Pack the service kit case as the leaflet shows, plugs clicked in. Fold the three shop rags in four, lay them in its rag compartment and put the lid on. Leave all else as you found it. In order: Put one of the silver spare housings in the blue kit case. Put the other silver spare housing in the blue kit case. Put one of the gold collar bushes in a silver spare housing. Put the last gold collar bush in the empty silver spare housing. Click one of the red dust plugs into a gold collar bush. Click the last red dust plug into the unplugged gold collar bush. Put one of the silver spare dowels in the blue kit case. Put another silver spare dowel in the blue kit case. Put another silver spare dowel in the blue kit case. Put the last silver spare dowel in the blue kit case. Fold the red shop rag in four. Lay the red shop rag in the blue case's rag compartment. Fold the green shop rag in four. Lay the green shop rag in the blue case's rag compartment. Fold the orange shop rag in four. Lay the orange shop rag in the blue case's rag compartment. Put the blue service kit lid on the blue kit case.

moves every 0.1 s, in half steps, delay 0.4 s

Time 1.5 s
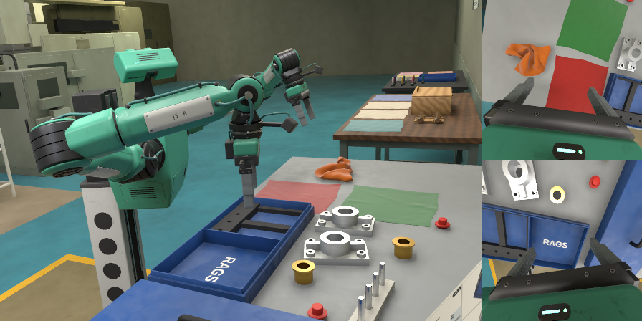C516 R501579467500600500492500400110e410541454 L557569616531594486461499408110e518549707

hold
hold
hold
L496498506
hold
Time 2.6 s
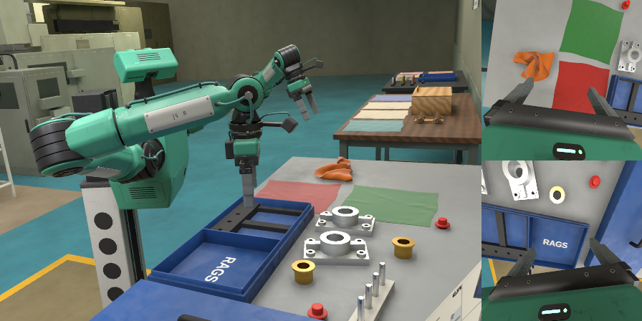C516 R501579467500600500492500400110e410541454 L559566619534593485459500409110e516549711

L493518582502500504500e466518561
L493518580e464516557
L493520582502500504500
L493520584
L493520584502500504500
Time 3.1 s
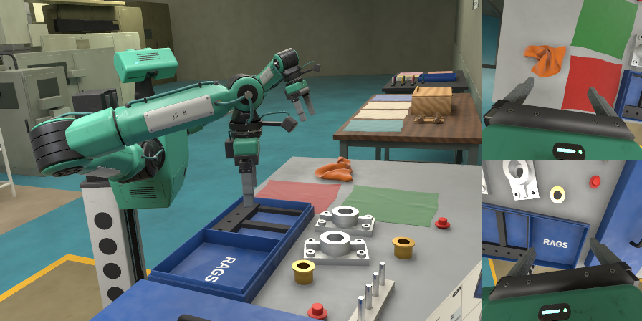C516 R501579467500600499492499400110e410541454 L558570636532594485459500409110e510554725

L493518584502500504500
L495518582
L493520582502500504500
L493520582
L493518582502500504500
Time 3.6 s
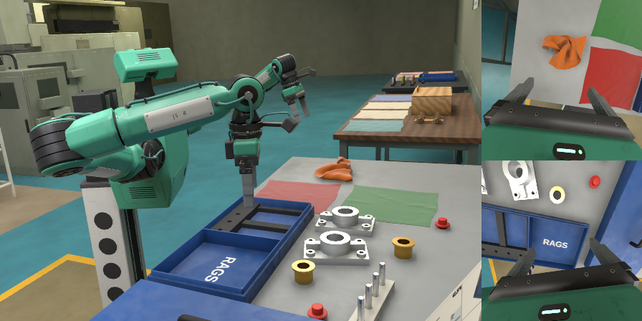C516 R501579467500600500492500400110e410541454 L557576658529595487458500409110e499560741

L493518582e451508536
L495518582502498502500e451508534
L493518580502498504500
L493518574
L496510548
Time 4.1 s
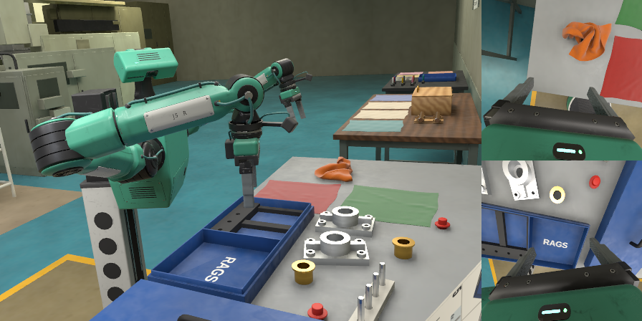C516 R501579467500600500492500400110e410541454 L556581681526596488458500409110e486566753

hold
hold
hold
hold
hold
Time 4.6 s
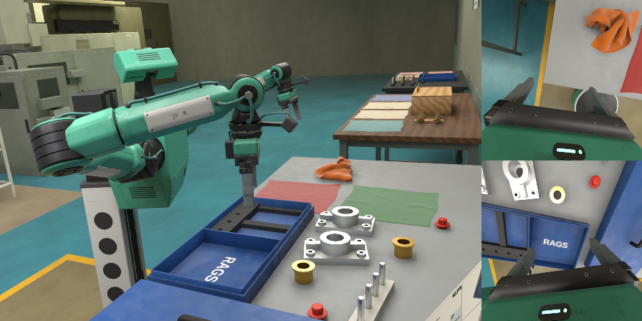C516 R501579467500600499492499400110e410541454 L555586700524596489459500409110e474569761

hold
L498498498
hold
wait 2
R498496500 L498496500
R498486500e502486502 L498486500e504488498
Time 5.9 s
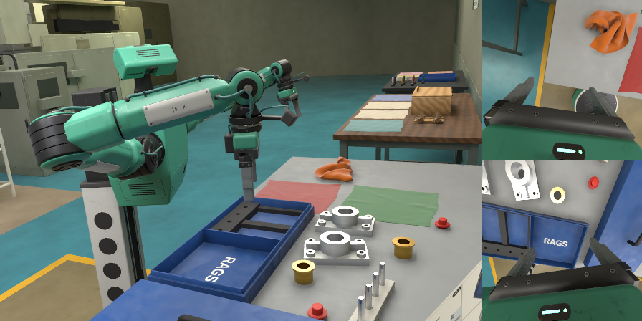C516 R501574467500600499492499400110e410538454 L555582700524597489459500409110e475566761

R498456500e502454502 L498458500e502456498
R498458502e502458502 L496458500e502460498
R496462502e502462500 L496462502e504464498
R496460500e502460500 L498462502e504462498
R498460500e502458500 L498460500e504460498
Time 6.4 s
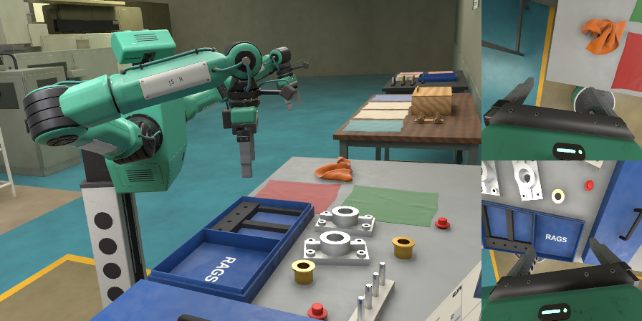C516 R501562467500600499492500400110e410526455 L555569700524597489459500409110e475554760

R498458500e504456500 L498458500e504458498
R498456502e502454500 L498456500e504456498
R498456502e502454502 L498454502e502456498
R496462500e502460500 L498462502e502462498
R496472500e502468498 L498472500e500464500
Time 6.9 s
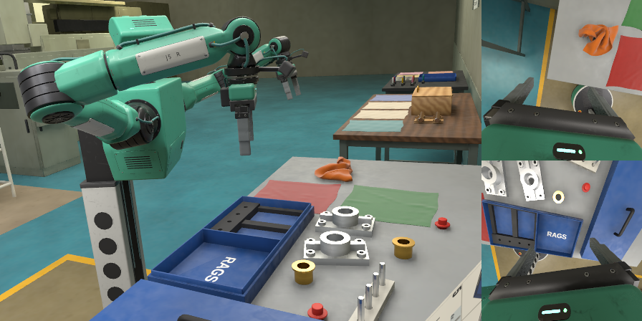C516 R501551467500600499492499400110e410515455 L555558700524597489459500409110e475543760

R498486500e502480498 L498486500
R498496500
hold
hold
R496496502
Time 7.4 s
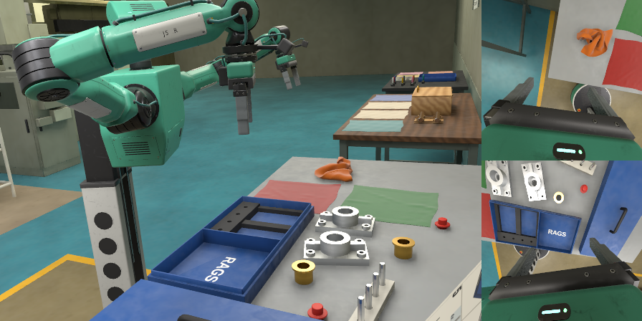C516 R501541467500600499492499400110e410504454 L555549700524597489459500409110e475532760

hold
B500496500
B499486500
B499474500
B498463500
B497453500
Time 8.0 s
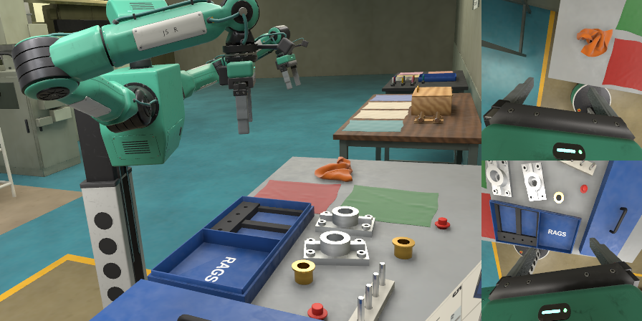C516 R501541467500600499492499400110e410504454 L555549700524597489459500409110e475531761

B497445500
B497441500
B497438499
B497437499
B497439500
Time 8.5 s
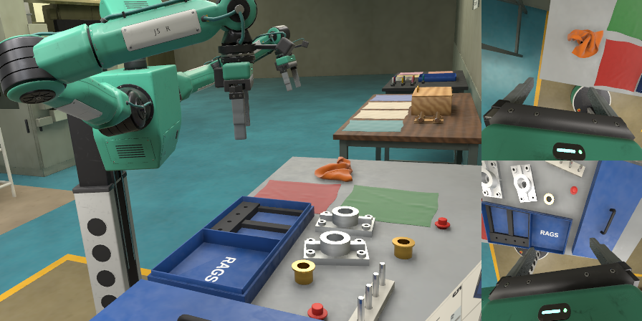C516 R499541451500600499492499400110e408504438 L553549684524596489459500409110e473531745

B497443500
L496498502 B497450500
B497459500
B498469500
B499482500
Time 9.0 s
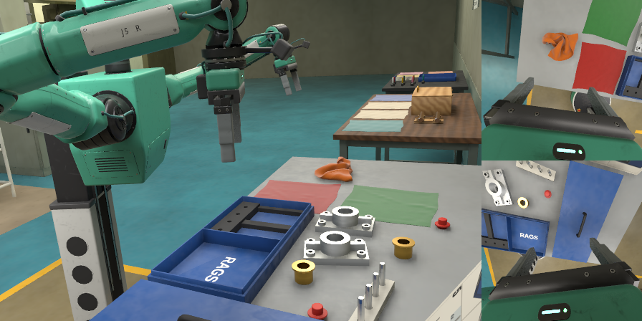C516 R495541417500600499492499400110e404504405 L549549650524597489459500409110e468531711

hold
hold
hold
hold
hold
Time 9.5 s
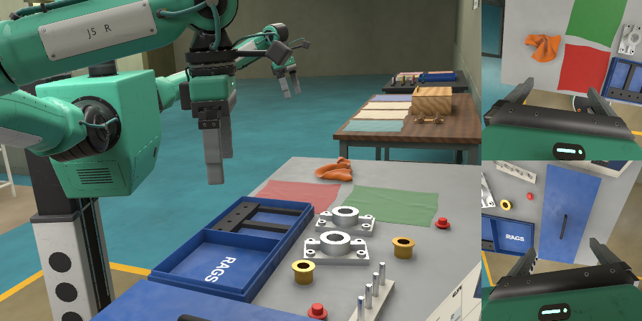C516 R492542397500600500492500400110e401503385 L545548629524597490459500409110e465531691

hold
hold
hold
R500500508
R515514529
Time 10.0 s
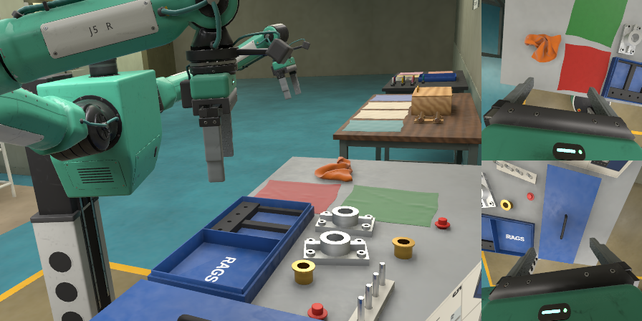C516 R492541397500600499492499400110e401504385 L546549630524597489459500409110e465531691

R534530555500502500500
R542536567
R542536569500502500497
R543536571500502498500
R543536571500502498500
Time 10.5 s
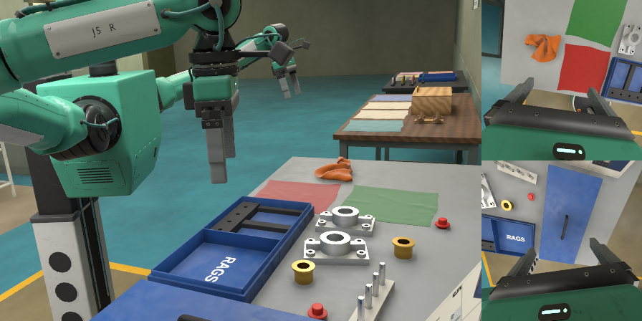C516 R493543400500600500492500400110e402502385 L545549630524596489459500409110e465531691

R540536569502502498500
R540536569502502498500
R542536569
R542536569500502498497
R542536569
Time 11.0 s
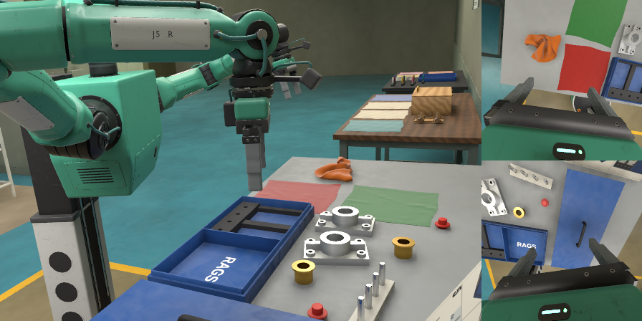C516 R505553418500600499489499401107e417490391 L546549630524597489459500409110e465531691

R542536569502502498506
R542536567502502500500
R542536567502502500500e579512527
R540536569500502498500e577534515
R540538567500504498500e577534521
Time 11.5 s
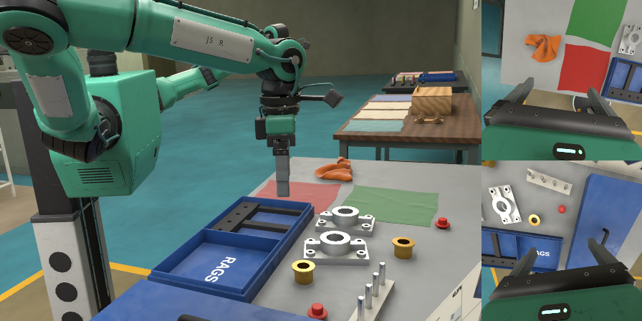C516 R517564437500600499488499401104e436482400 L546549630524597489459500409110e465531691

R542536565e575532527
R542536569502502498497e575534531
R540536567e572526542
R540536567502502498500e570520550
R540538567e568532546
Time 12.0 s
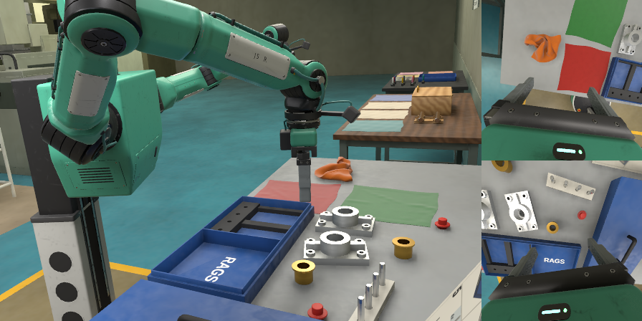C516 R529574455499600499485499401103e457485408 L546549630524597489459500409110e465531691

R538540561500502500500e565558530
R534544549e558582512
R525544535502502498500e544582502
R511528516e522550499
Re508520500
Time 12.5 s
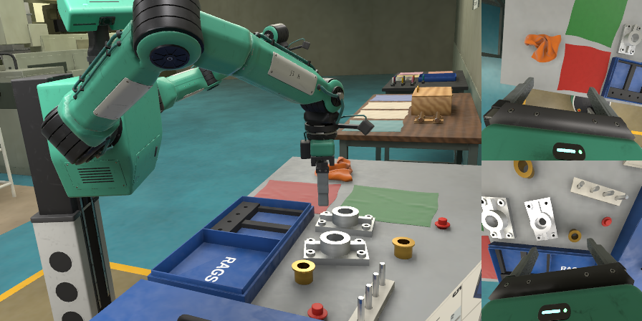C516 R541585474500600500484500401100e476493419 L546549631524596489459500409110e465531691

R496496500
hold
hold
hold
hold
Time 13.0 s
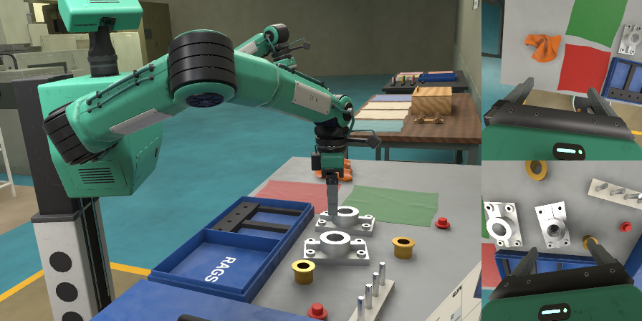C516 R547593483500600500482500402100e484507420 L546549630524597489459500409110e465531691

hold
R496498498
R494496496
hold
hold
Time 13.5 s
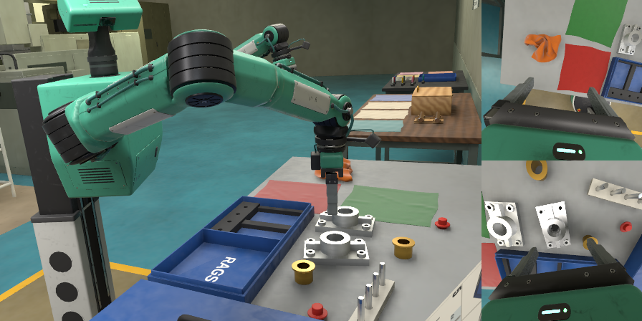C516 R547593483500600500483500402100e484507420 L546549631524597489459500409110e465531691

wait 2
R498498494
R496494488498502500500
R493490482
R493488476496504502500e494488498
R493484466496504502500e492480500
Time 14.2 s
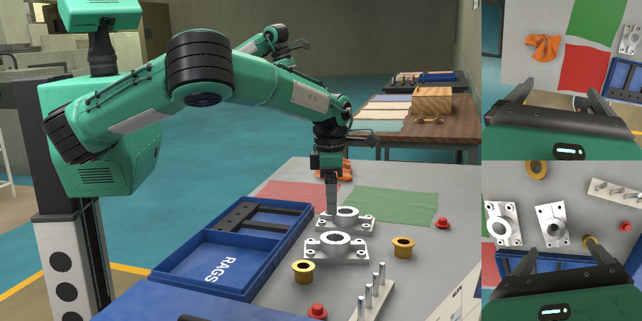C516 R546593483500600500483500402100e484507420 L546549631524597489459500409110e465531691

R491480460494506502500e486478496
R486478454494508502500e484478495
R484476449492508504500e480474493
R482470443492510504500e476470491
R478466437492512504500e470468489
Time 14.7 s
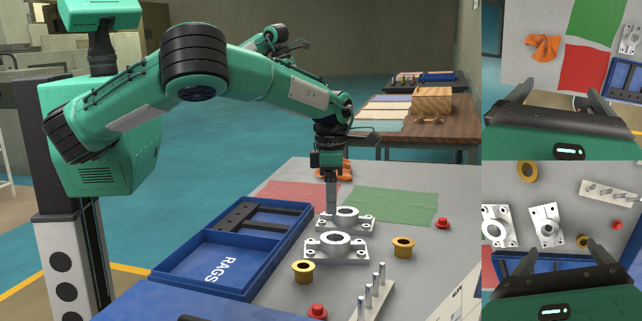C516 R546591477499600497480497402100e482504419 L546549631524596489459500409110e465531691

R474464431492512504500e464466487
R469462427492514504500e462466487
R467458423494516504500e457466485
R461456419494516504500e451466484
R457454417494516504500e447468482
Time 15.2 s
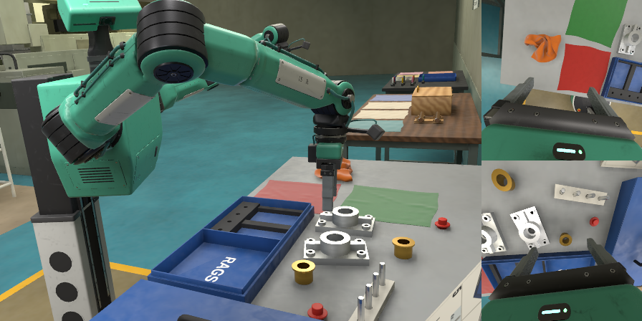C516 R541584462495599491471490405100e474496415 L546549631524596489459500409110e465531691

R455454416494518502500e443470482
R451454414494518500500e437476478
R447456414496516500500e433482476
R445458412496516500500e429486474
R443462416496516498500e427492475
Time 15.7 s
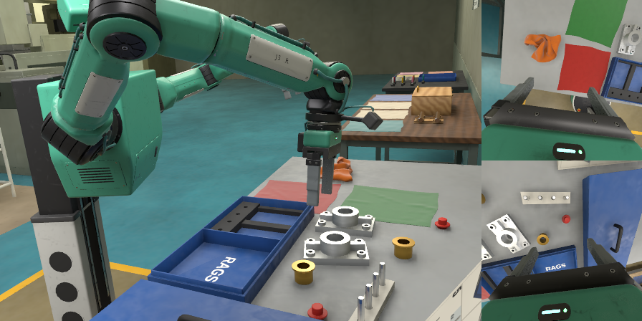C516 R532572441490599486458483411100e459486410 L546549631524596489459500409110e465531691

R439468418498516496500e425498473
R435474422498514496500e423506471
R433482428500514498500e425516471
R436490434502512498500e427524473
R436498444504510498500e431528474
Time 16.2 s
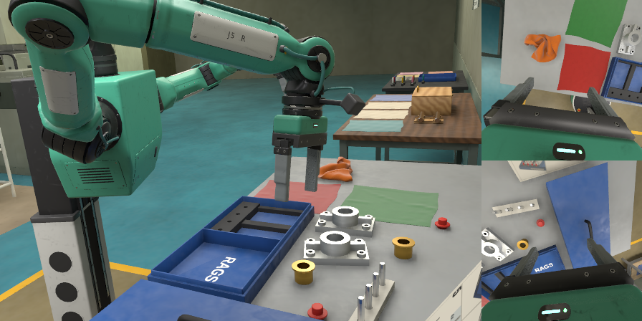C516 R518561418489598485444481419100e438481402 L546549630524596489459500409110e465531691

R438506452504510498500
R443512462506508498500
R447520470508506498500
R451526480508504498500e451554476
R458530489508500500500e461562475
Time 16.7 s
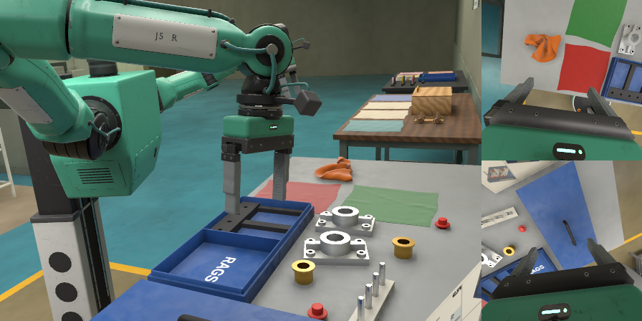C516 R501558399490599489434485426100e415487393 L546549630524597489459500409110e465531691

R466532499510498500500e469560479
R474534505510496500500e477562481
R482534513510494500500e485566481
R491534520508492498500e495568482
R495532526508490498500e503568484
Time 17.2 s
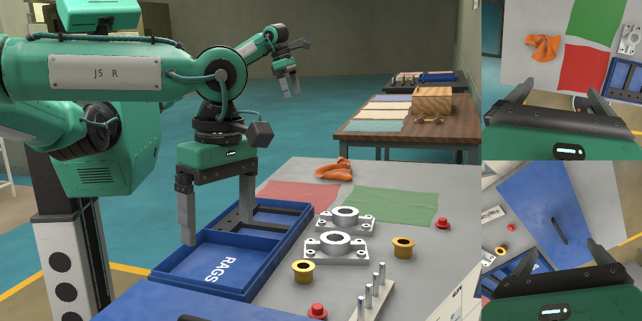C516 R488564392493600497431493428100e399502386 L546549630524596489459500409110e465531691

R501530532508488498500e510566486
R507526536508488498500e515568485
R511522538506486500500e524564487
R515518541504484498500e532552491
R517516541504484498500e534546493
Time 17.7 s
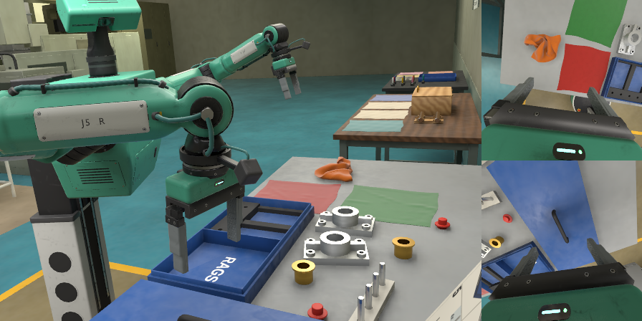C516 R484574396494600506436501423100e395519381 L546549630524597489459500409110e465531691

R520510543502484498500e540542495
R520506543502482498500
R519502541500482496500
R519500539498484496500e540526499 Le502500496
R519496539498484496500e542520499
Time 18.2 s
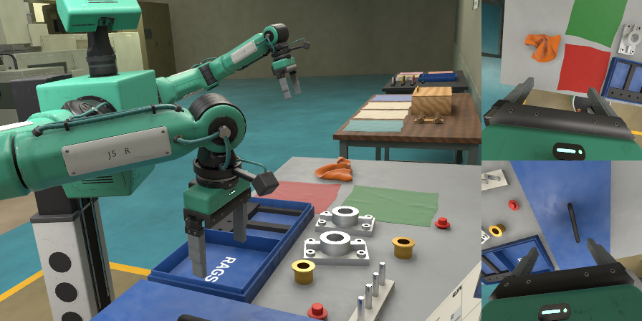C516 R489580406495599510447506415100e401533379 L546549630524597489459500409110e465531691

R519494537498484496500e544516500
R517494533496486498500e542514501
R515492529496486496500e538510503
R515490529496486496500e534504501
R511490526496488498500e534500503
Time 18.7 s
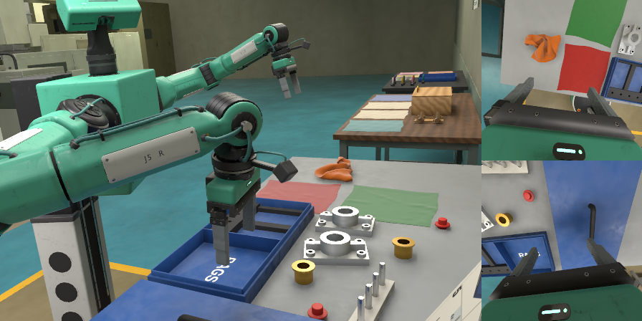C516 R495580418496600509462507408100e411541378 L546548630524597489459500409110e465531691

R511490524496490498500e532498503
R509492520496492498500
R507492518496492498500
R504492514496492498500
R504494512498494498500
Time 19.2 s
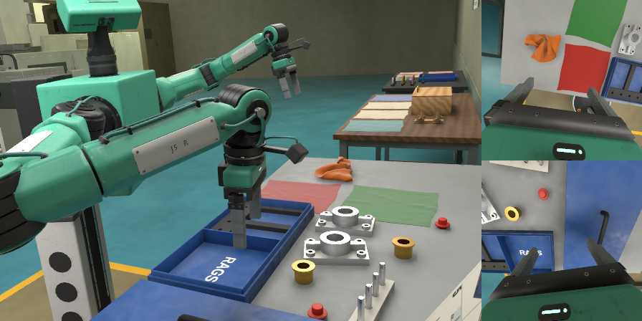C516 R499579426498600504474504403100e421543379 L546549630524597489459500409110e465531691

R502494508498496498500e512494502
R500496504
R500496502
R498498502
hold
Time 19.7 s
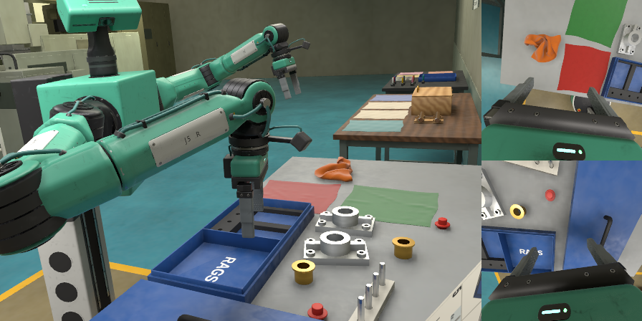C516 R502577430499600501482500402100e426543380 L546549630524597489459500409110e466531691

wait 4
R498500502
hold
hold
R523508529
R548518556
R558522568
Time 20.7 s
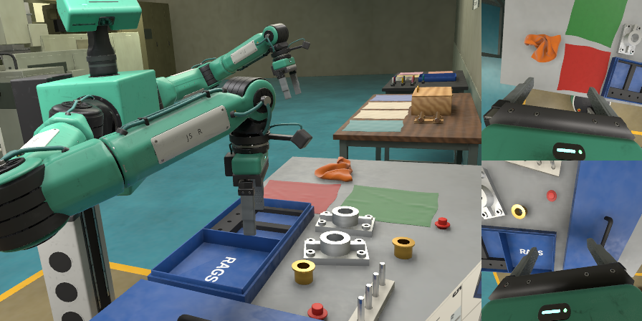C516 R502577431500600500482500402100e427542380 L546549630524597489459500409110e465531691

R556522566
R554520566
R552520566
R552520564e578514541
R556522566e578508545
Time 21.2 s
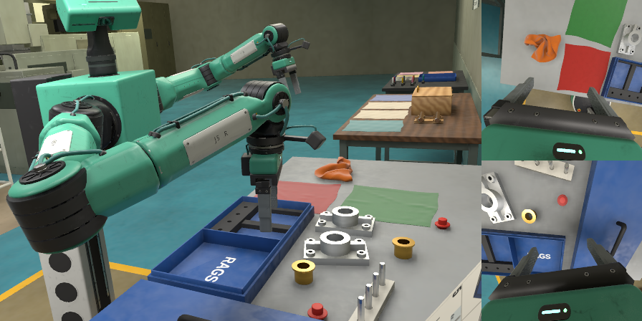C516 R511580441500600500482500402100e441545383 L546549630524597489459500409110e466531691

R556522566e574514549
R554520566e570514552
R554520566500498498500
R554522564
R550526558
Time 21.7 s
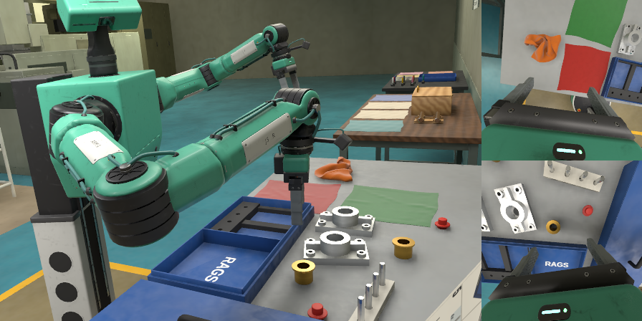C516 R527586459499600500482500402100e462550394 L546549630524597489459500409110e465531691

R544532552
R536540543
R527548533
R523554525
R519552519
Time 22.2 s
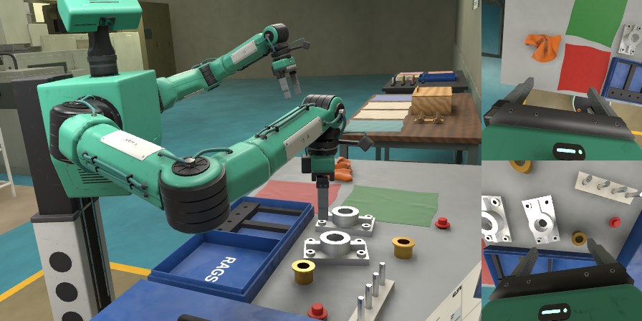C516 R542593477500600500483500401100e480554409 L546549631524597489459500409110e465531691

R508532512
hold
R498498498
hold
hold
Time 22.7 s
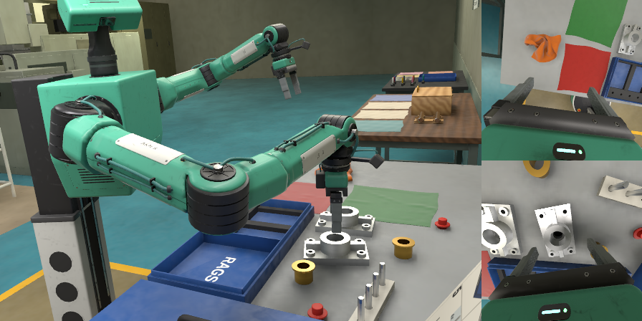C516 R550606487500600500483500401100e487560419 L546549631524596489459500409110e465531691

hold
hold
R498498496
hold
R498498498
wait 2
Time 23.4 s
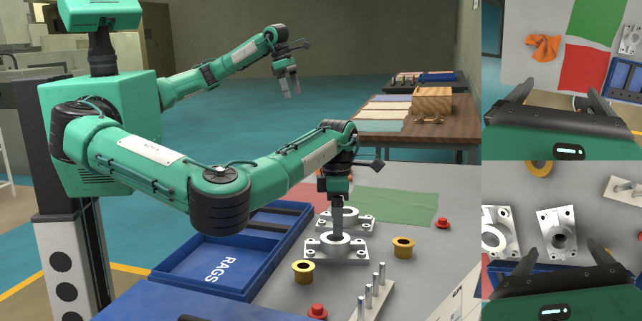C516 R551608487500600500483500401100e487561419 L546549631524597489459500409110e465531691

R496516504500502500496
R496534508500502500494
R496540508
R496536506
R496532502e500512506
R496530500e500508504
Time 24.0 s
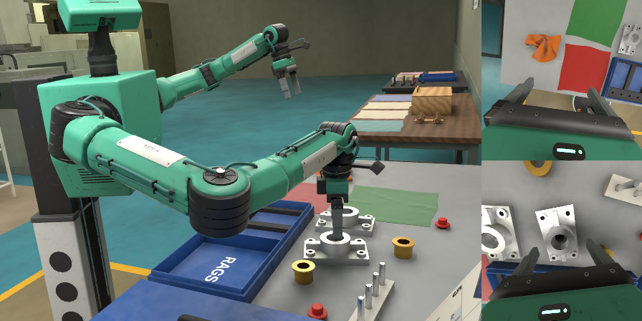C516 R551610488500600500482500402094e487561419 L546549631524596489459500409110e465531691

R498528498
R498526498
R498516498
hold
hold
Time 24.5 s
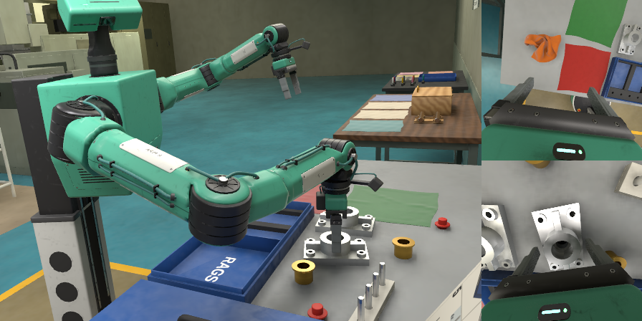C516 R550620489500600500482500402094e487565420 L546549631524596489459500409110e465531691

R498498498500500500461
hold
hold
hold
hold
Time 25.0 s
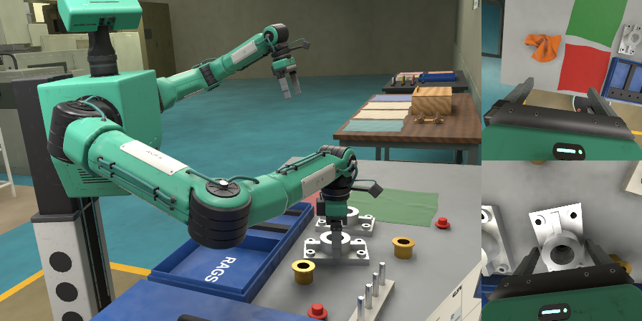C516 R550623489500600500483500402094e486567421 L546549631524596489459500409110e465531691

hold
R498470500
R498444500
R498426500
R494422502
R484434509500502500500
R475456515500504500500
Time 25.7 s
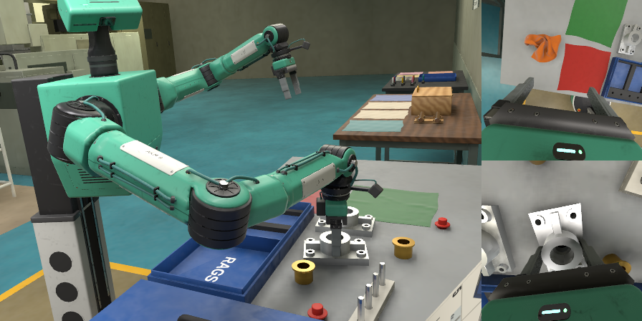C516 R550622489500600500483500402072e486567421 L546549631524597489459500409110e465531691

R461478523500506500500e500494498
R451488530500508500500
R445494534500510500500
R443496536500510500500
R443496536500508500500
